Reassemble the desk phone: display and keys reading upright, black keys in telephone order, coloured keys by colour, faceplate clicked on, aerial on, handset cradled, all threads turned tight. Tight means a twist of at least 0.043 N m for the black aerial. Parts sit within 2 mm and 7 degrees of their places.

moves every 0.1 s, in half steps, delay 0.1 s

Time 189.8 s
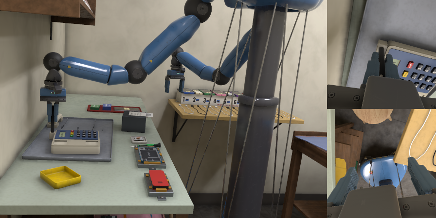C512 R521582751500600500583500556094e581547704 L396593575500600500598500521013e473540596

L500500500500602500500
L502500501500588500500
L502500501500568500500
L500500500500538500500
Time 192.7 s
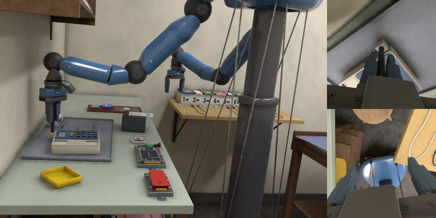C512 R521582751500600500583500556094e581547704 L396593575500600500551500586020e473540596

L500500500500392500500
L500498500500394500500
L501498498500404500500
L501500498500420500500
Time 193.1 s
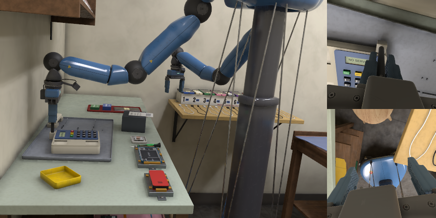C512 R521582751500600500583500556094e581547704 L396593575500600500470500595020e473540596

L500500500500446500497
L500500500500476500500
L502500501
L502500501500500500497
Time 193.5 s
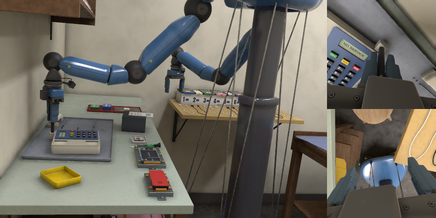C512 R521582751500600500583500556094e581547704 L396593575500600500434500575017e473540596

hold
L500498500500500500497
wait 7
L501496498
hold
hold
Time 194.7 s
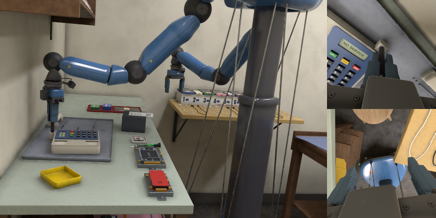C512 R521582751500600500583500556094e581547704 L396593575500600500433500575013e473540596

hold
L502498501500528500500
L502500501500560500500
L502500501500584500500
L502500501500600500500
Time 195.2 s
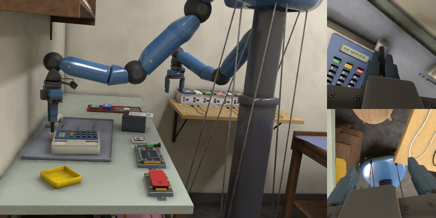C512 R521582751500600500583500556094e581547704 L396593575500600500452500588013e473540595

L500500500500606500500
L500500500500606500500
L500500500500608500500
L500500500500608500500
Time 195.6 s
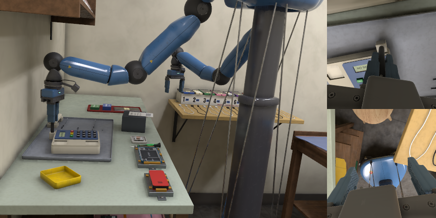C512 R521582751500600500583500556094e581547704 L396593575500600500518500598013e473540595

L502500501500608500500
L502500501500608500500
L499500502500608500500
L499500502500608500500
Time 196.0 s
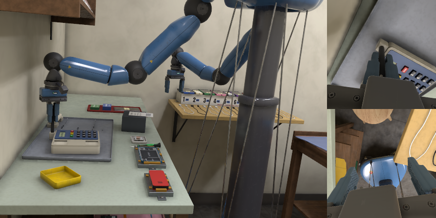C512 R521582751500600500583500556094e581547704 L396593575500600500590500544013e473540595

L502500501500608500500
L502500501500606500500
L502500501500590500500
L502500501500568500500
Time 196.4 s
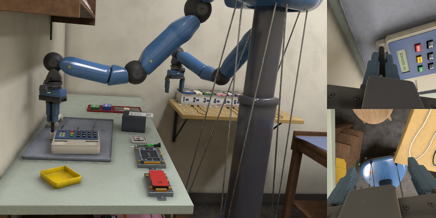C512 R521582751500600500583500556094e581547704 L396593575500600500593500463013e473540595

L502500501500538500500
hold
L501500498
hold
